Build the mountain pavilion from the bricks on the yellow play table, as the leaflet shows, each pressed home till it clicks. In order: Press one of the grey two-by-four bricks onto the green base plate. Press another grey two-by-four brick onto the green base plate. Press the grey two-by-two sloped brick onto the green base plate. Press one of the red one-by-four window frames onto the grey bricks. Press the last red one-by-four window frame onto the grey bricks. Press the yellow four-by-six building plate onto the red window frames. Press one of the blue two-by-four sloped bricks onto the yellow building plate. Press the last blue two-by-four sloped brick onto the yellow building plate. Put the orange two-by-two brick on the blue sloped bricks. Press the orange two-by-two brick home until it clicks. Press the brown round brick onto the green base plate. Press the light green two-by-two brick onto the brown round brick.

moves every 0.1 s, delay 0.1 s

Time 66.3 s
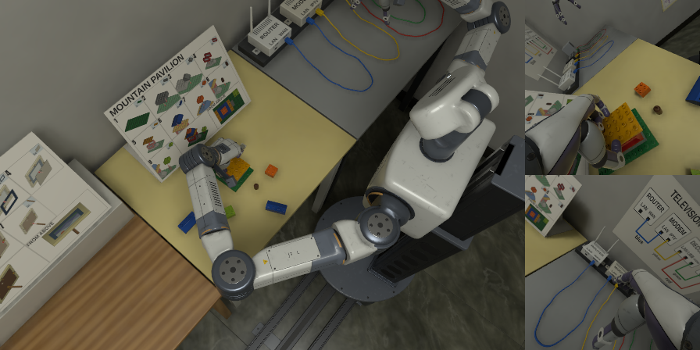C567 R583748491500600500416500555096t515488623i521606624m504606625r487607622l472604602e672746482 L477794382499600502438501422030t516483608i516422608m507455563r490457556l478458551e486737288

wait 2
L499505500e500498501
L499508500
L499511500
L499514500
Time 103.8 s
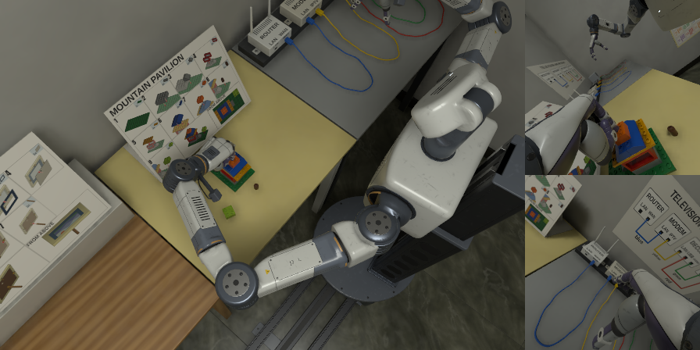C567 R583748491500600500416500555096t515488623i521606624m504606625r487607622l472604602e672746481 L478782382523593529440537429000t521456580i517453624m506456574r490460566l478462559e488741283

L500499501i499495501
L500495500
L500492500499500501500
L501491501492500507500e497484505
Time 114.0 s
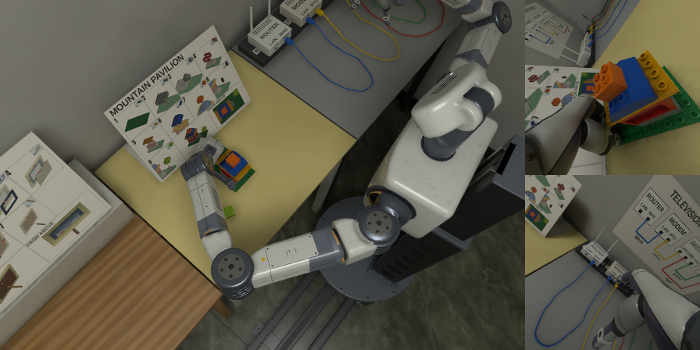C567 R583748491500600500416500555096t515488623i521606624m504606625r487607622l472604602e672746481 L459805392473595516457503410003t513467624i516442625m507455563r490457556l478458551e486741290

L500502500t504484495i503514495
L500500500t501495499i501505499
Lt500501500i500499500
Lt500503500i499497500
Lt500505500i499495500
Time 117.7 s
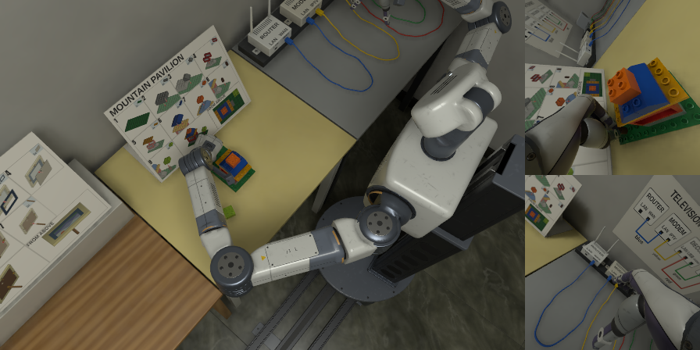C567 R583748491500600500416500555096t515488623i521606624m504606625r487607622l472604602e672746481 L458801392475596512458500409000t514461625i517450625m506457573r490460565l478461559e485739291

L500496500t503477491i504520491r500500497
L500492499t504476490i504522490m500500497r500500497l501499497e500494499
L500488500t504475489i504523489m500500497r500500497e500492499
L500483499500499500500t505478490i504521490l500500498e500491497
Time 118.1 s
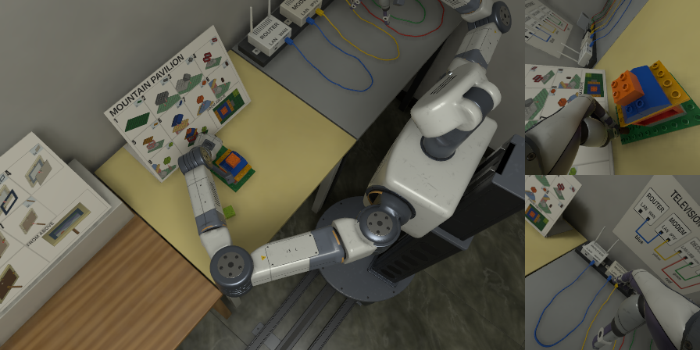C567 R583748491500600500416500555096t515488623i521606624m504606625r487607622l472604602e672746481 L458799392475596511458500409000t513458624i517450625m506456569r490459562l479460556e485738291

L502473495500496499500t504489495i501509495m500501500r499500500l501500500e502488493
L505464488499493498500t503512500i498488501m500500504r500500502l501501502e505484485
L510465476498485496500t503522501i499478501m500500506r500502503l501502503e510482473
L515474464498478493500t502521501i498477501r500501503e516484462
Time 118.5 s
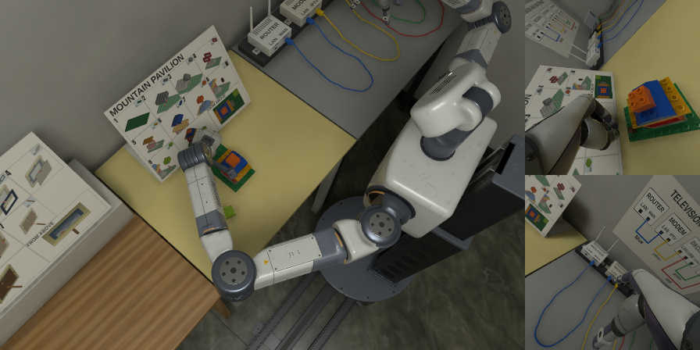C567 R583748491500600500416500555096t515488623i521606624m504606625r487607622l472604602e672746481 L460787388476597509465500406000t514462624i516445625m506457571r490460562l479461556e487733287

L518487458499474492500t500518500i499482500l500500502e520491458
L519498455499472491500r500500502l500500501
L518508455500472491500r500499502l500500501
L518515455500473491500l500500501
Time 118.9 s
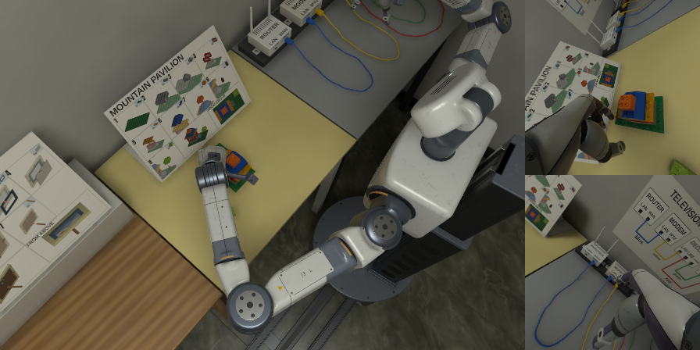C567 R583748491500600500416500555096t515488623i521606624m504606625r487607622l472604602e672746481 L467782372484599501498500400029t515483624i515423626m506457574r490461564l479462558e495729270

L517522458501475491500l500499501
L515527463502477492500
L511529472502482494500
L508528480501488496500
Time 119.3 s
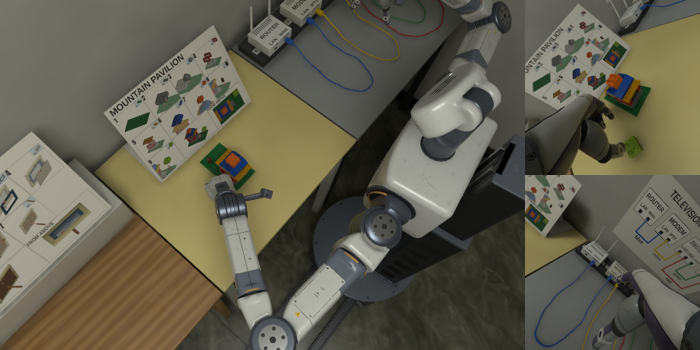C567 R583748491500600500416500555096t515488623i521606624m504606625r487607622l472604602e672746481 L476792353497600500538501407031t515485624i515422626m506457574r490460566l479461560e508734254

L505523489500493498500
L502516495
L501509499
L500505500
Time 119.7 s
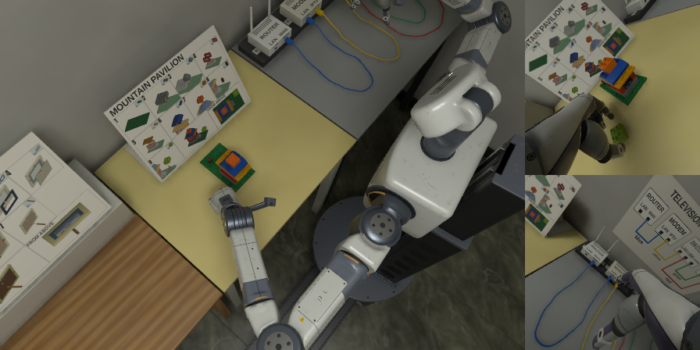C567 R583748491500600500416500555096t515488623i521606624m504606625r487607622l472604602e672746481 L478801349500600500545500411031t515485624i515422626m506457574r490460566l479461560e512736250

L500502500500500500500
hold
hold
L499505501
L499511501t500495500i500506500
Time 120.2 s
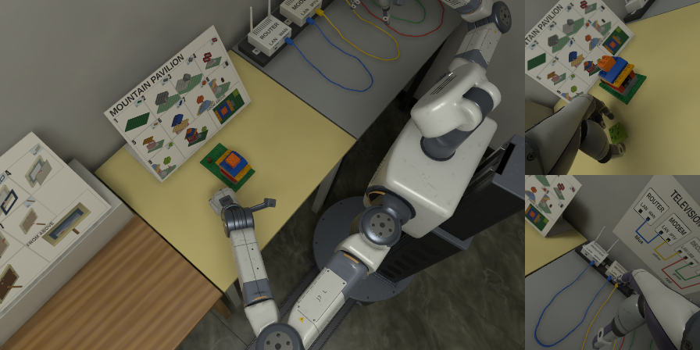C567 R583748491500600500416500555096t515488623i521606624m504606625r487607622l472604602e672746481 L478802349500600500546500411031t515485624i515422626m506457574r490460566l479461560e512736250

L499513501
L499511500t500495500i500507500
L500507500t500496500i500507500
L500503500t500496500i500507500
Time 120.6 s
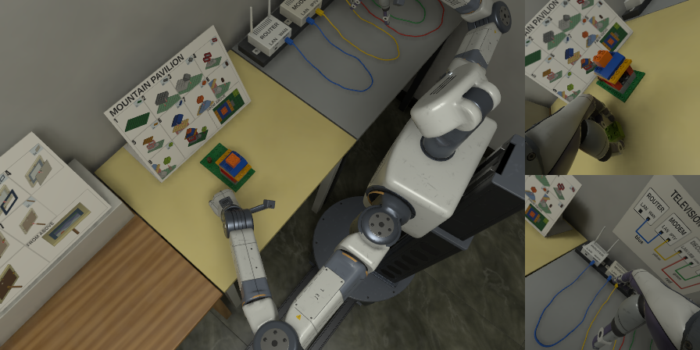C567 R583748491500600500416500555096t515488623i521606624m504606625r487607622l472604602e672746481 L477806349500600500545500411025t515481624i515427626m506457574r490460566l479461560e511737251

Lt500496500i500507500
Lt500496500i500507500
Li500505498
Lt501490498i502511496m500500498r500500498l500500498
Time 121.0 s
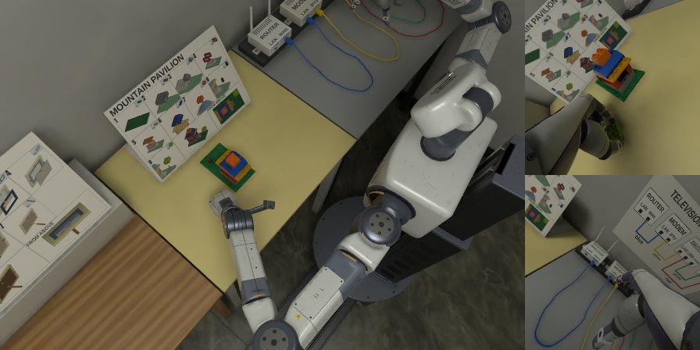C567 R583748491500600500416500555096t515488623i521606624m504606625r487607622l472604602e672746481 L477807349500600500545500411018t515478625i515434626m506457574r490460566l479461560e511737251

L500501500t502483496i503516495m500500497r500500497l501500497
Lt502481495i503516495m500500497r500500497
Lt501481495i502517494m500500497r500500497l501499497
Li502518494m500500497r500500497
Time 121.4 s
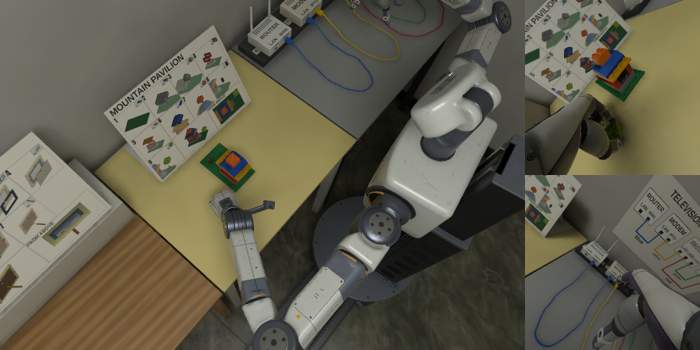C567 R583748491500600500416500555096t515488623i521606624m504606625r487607622l472604602e672746481 L477807349500600500545500411016t515477624i516436626m507457571r490460563l479461557e511737251

Lm500500497r500500497l500500498
Lt501483496m500500497r500500497l500500498
L500499500
L500494500m500500497r500499497l500499498
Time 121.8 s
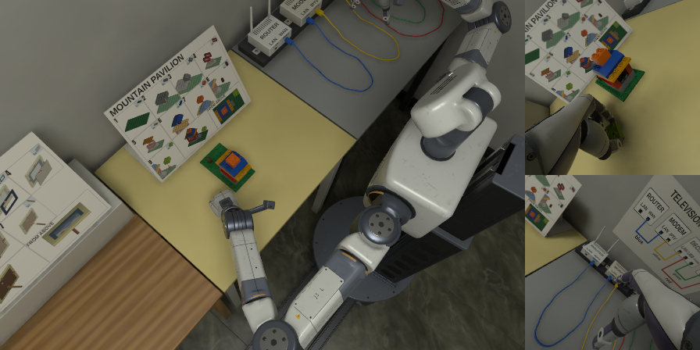C567 R583748491500600500416500555096t515488623i521606624m504606625r487607622l472604602e672746481 L477807349500600500545500411016t515477624i515436625m507456568r490460560l479460554e511737251

L500487501500501500500
L497476507500505500500t501482495m500500497l500499498
L493467514500511500500
L489464523500518500500m500499498r499499499l500499499
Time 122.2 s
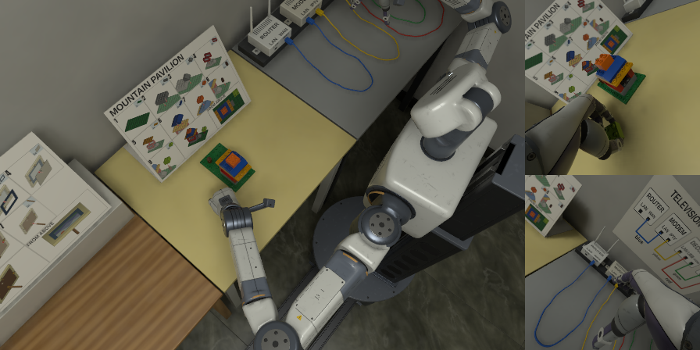C567 R583748491500600500416500555096t515488623i521606624m504606625r487607622l472604602e672746481 L477803350500600500544500410016t515477624i515436625m507456565r490459557l478459552e511736251

L486466530500523500500e475487528
L484470535500527500500e470486536
L483474537500529500500m500499500r500498499e469485543
L482480539500530500500e469490549
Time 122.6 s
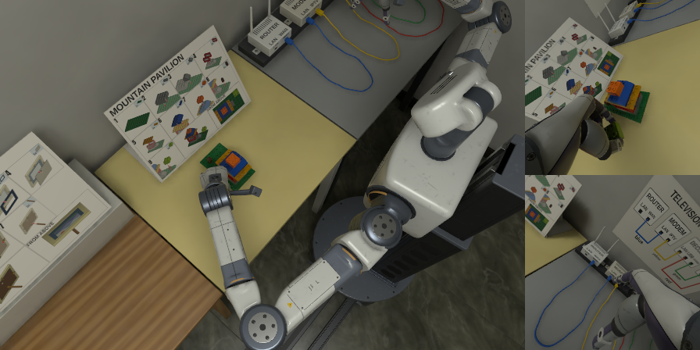C567 R583748491500600500416500555096t515488623i521606624m504606625r487607622l472604602e672746481 L471787362500600500513500401016t515477624i515436625m507455563r490458556l478458551e501732261

L482485539500530500500
L483494539500530500500
L483502538500530500500
L485515534500526500500
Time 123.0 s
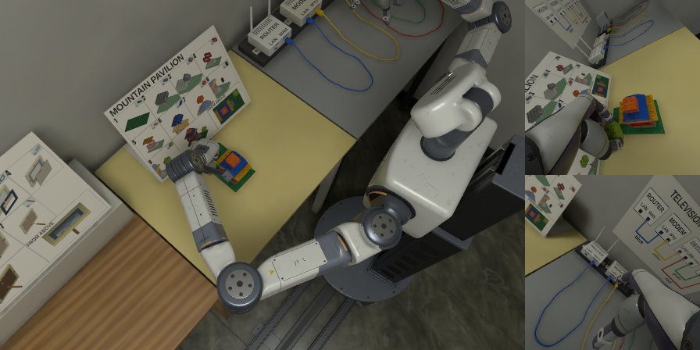C567 R583748491500600500416500555096t515488623i521606624m504606625r487607622l472604602e672746481 L463781378500600500469500405017t515477624i515436625m507455563r490457556l478458551e488729283

L487526529500522501500
L491532517500514501500
L495530509500507501500e498512518
L498523502500503500500e499507509
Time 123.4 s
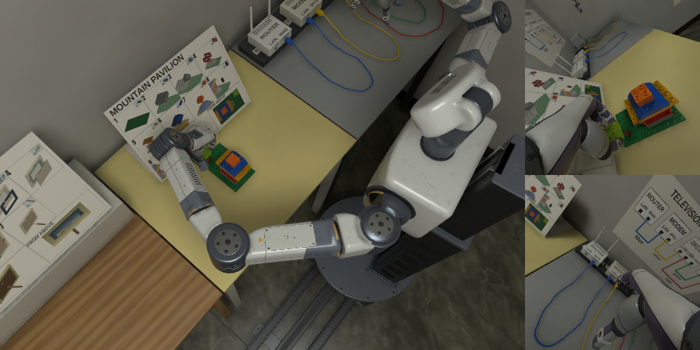C567 R583748491500600500416500555096t515488623i521606624m504606625r487607622l472604602e672746481 L458790390500600499441500420017t515477624i515436625m507455563r490457556l478458551e483735304

L500516501
L500509500
L500504500
hold
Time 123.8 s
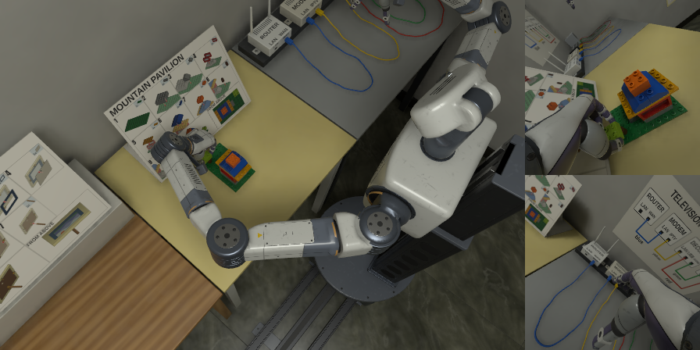C567 R583748491500600500416500555096t515488623i521606624m504606625r487607622l472604602e672746481 L457798391500600499438500421017t515477624i515436625m507455563r490457556l478458551e482738307

hold
hold
L500503500500500501500
L499505500499501501500
L499505499
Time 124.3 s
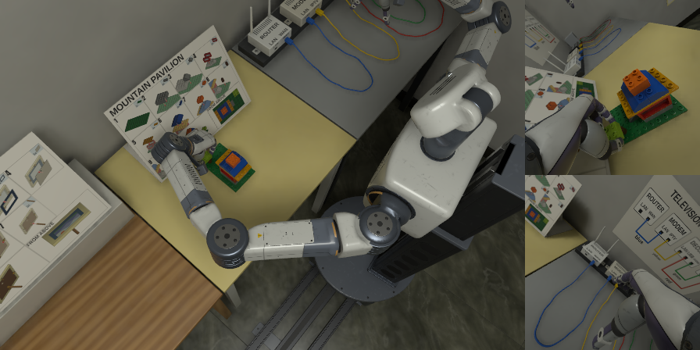C567 R583748491500600500416500555096t515488623i521606624m504606625r487607622l472604602e672746481 L457798391499600499438499421017t515477624i515436625m507455563r490457556l478458551e482738307

L500504500
hold
hold
hold
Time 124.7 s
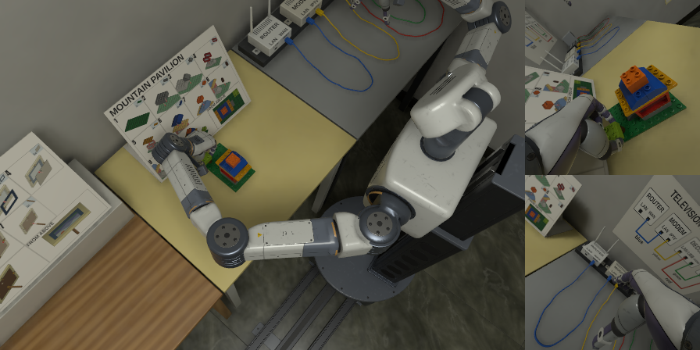C567 R583748491500600500416500555096t515488623i521606624m504606625r487607622l472604602e672746481 L457800391499600499438498422017t515477624i515436625m507455563r490457556l478458551e482739307

hold
L500501500
hold
L501502501
L501502502
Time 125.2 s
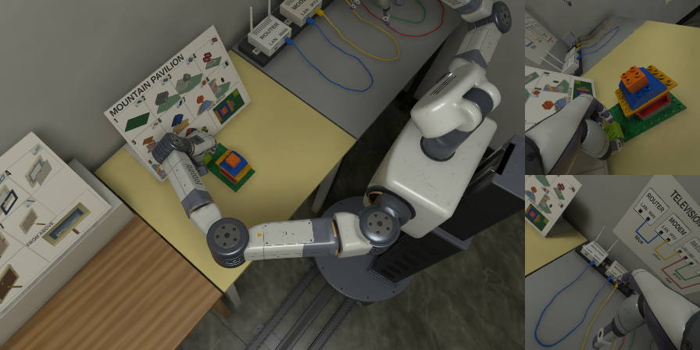C567 R583748491500600500416500555096t515488623i521606624m504606625r487607622l472604602e672746481 L457800391499600499438498422017t515477624i515436625m507455563r490457556l478458551e482739307

hold
hold
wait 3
L500502500t502478494i503520493
L500504500499500501500i504521493
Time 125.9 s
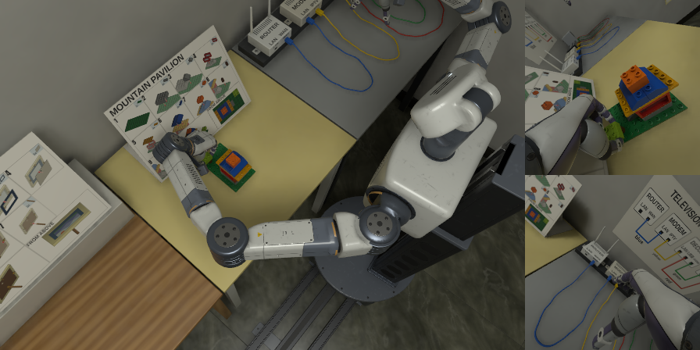C567 R583748491500600500416500555096t515488623i521606624m504606625r487607622l472604602e672746481 L457800391499600499438498422017t515477624i515436625m507455563r490457556l478458551e482739307

L500506500
L500505500
L500505499
Lt503478494
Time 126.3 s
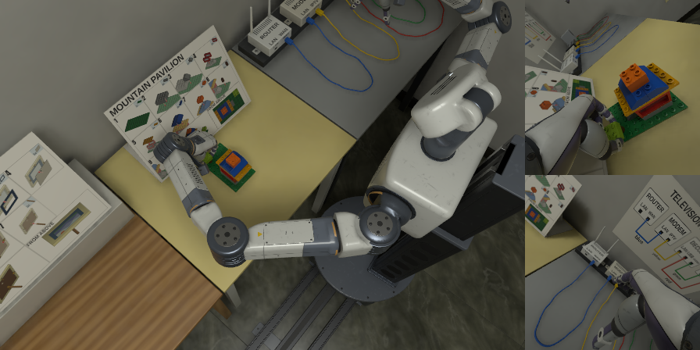C567 R583748491500600500416500555096t515488623i521606624m504606625r487607622l472604602e672746481 L457801391498600498438497422017t515477624i517436625m507455563r490457556l478458551e482739308

L500505499
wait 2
L500503499t501489498i500511497
L500500499t500501500i500501500
Lt500502500i500498500
Lt500504500i501496500
Lt500506500i500491500m500501503r500501502l500501501
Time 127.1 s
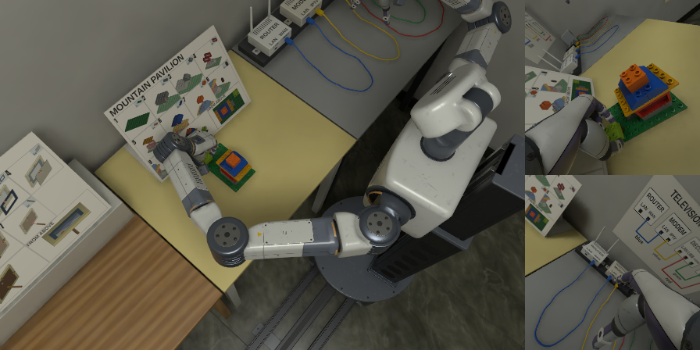C567 R583748491500600500416500555096t515488623i521606624m504606625r487607622l472604602e672746481 L457801391498600498438497422020t515479624i516435626m507455563r490457556l478458551e482739308

Lt501504500i500491500m500501506r500504503l501503503
Lt501500500i499494500r500501505l500501504
L500498500t500498500i499499500m499500506r500501504l500501503
L500493500m499500505r500500506l500499504
